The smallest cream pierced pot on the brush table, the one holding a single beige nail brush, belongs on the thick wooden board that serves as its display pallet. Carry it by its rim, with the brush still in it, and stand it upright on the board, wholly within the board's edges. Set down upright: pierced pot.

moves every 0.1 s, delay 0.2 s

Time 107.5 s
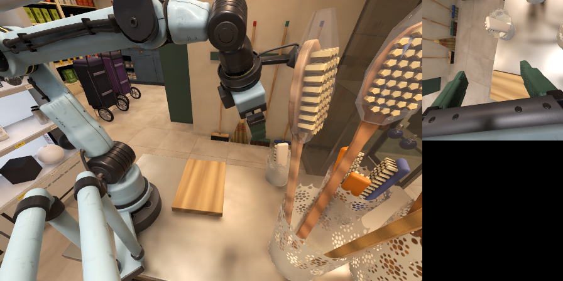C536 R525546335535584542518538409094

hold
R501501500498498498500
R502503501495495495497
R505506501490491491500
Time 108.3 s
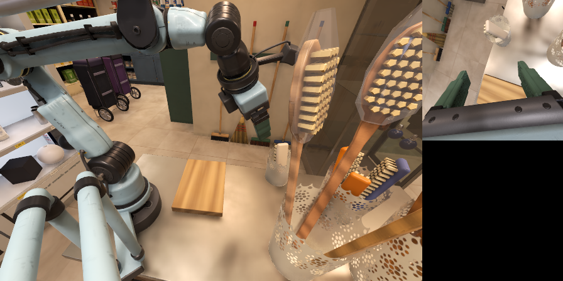C536 R527548336540584536532524408086

R509511504477480485492
R509512504477480487500
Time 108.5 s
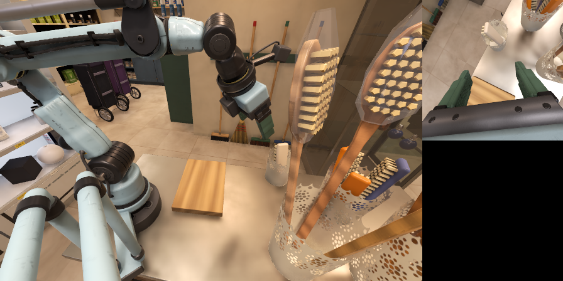C536 R529551336546584528548502413078

R508511504476480488490
R508511503476480489500
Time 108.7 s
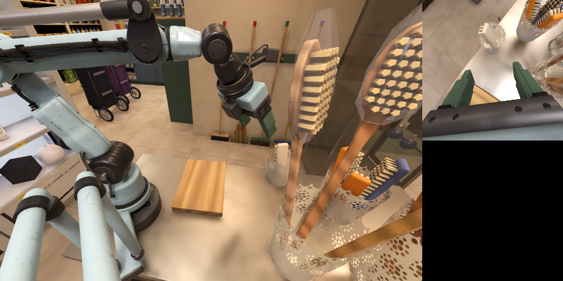C536 R531553337551583521559484421070

R508511504475480490492
R509511504475480492500
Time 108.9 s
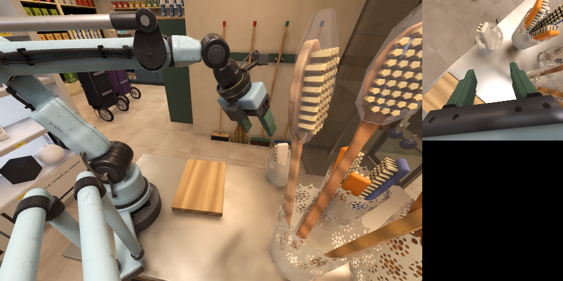C536 R533555338555582515567466434060

R508511505475480493492
R508512504475480494500
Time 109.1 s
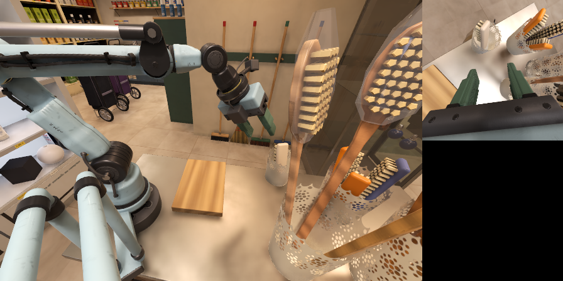C536 R534558339559580509573452451052

R508512505475480495494
R508512505475479497500
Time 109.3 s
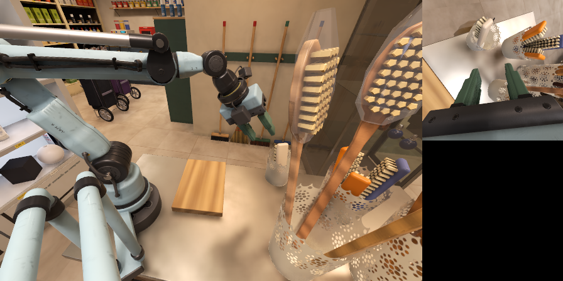C536 R536560340562578503576441471044

R508512505475478498500
R508512504475478499500
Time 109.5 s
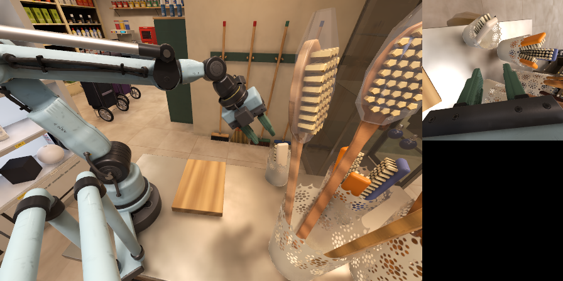C536 R537562340564577499576437487038

R508512504476478499500
R509512504476478500500
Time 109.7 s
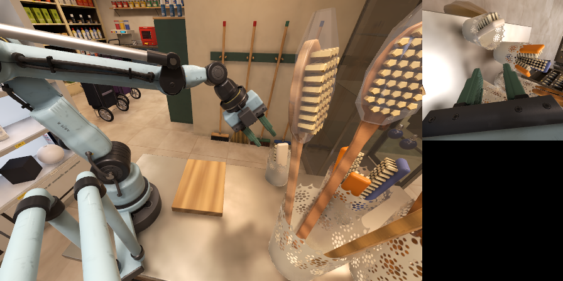C536 R539565341566575495575436516038

R509512504476477501497
R509512504476477502497
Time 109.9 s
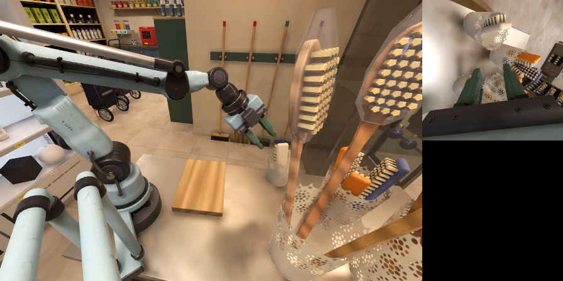C536 R541567342567574493572438533038

R509513503477476503500
R509513502477476503500
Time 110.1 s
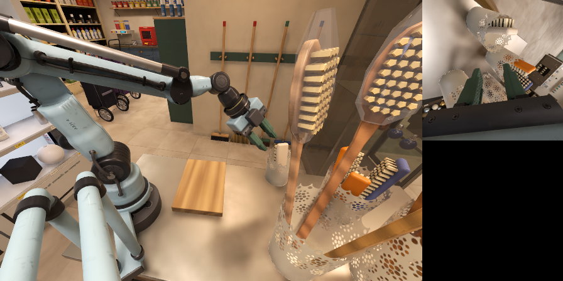C536 R543570343568573491563449558038

R510513502478476503500
R509511501479478503500
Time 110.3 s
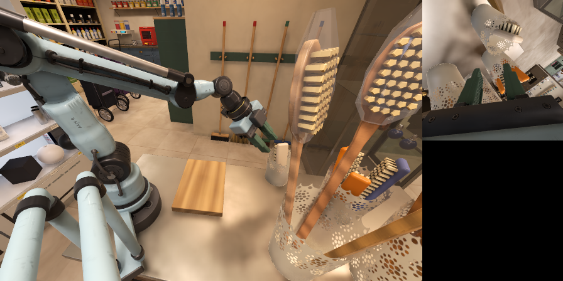C536 R545572344568573491553460575037

R508510500481480503500
R506507500485484502500
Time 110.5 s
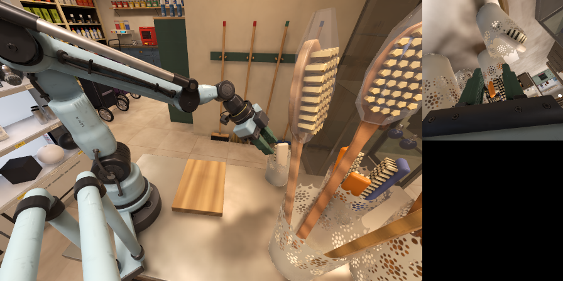C536 R547575344568573491540474588035

R505505500490489502500
R503503500495494501500
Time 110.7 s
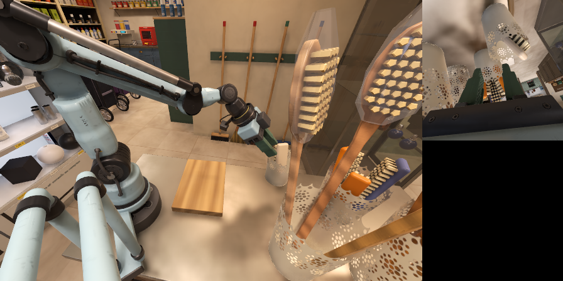C536 R548577344568573490529486595035

R501502500498497501500
hold
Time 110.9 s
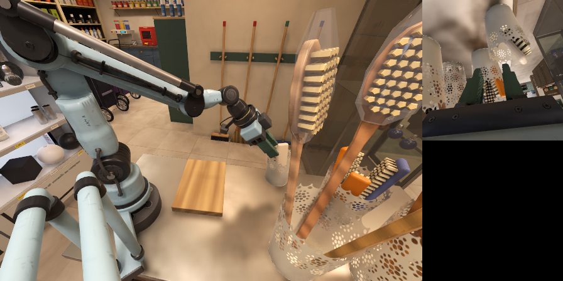C536 R549577344568573490523491597035

R500500500500500500500
hold
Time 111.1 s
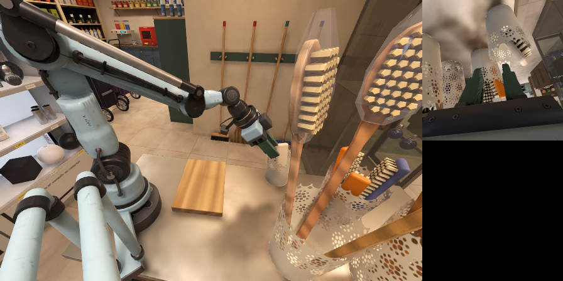C536 R549578344568573491521493598035

R502501500
R508506498
R515513497
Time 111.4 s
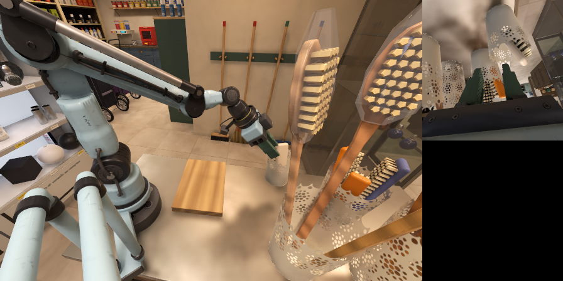C536 R549578344568573491521493598035

R522520496
R525524495
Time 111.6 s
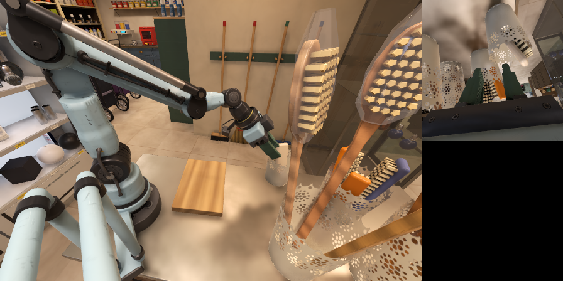C536 R550579344568573491521493598035

R523524495
R518520496
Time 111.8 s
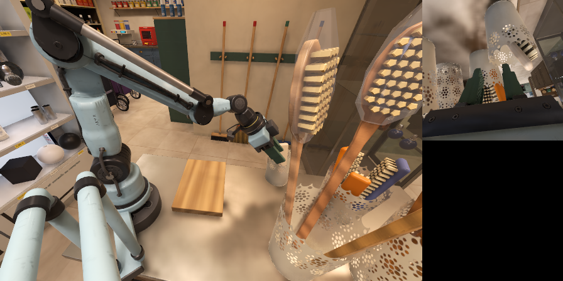C536 R556584343568573491521493598035

R513515497
R510511498
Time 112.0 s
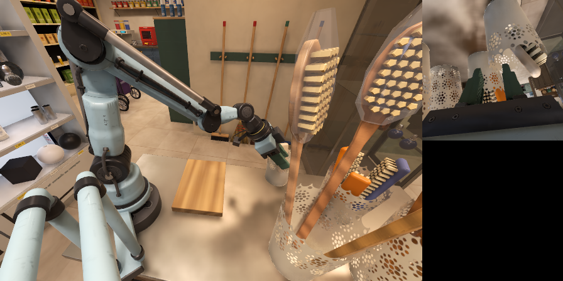C536 R560588342568573491521493598035

hold
R502502500
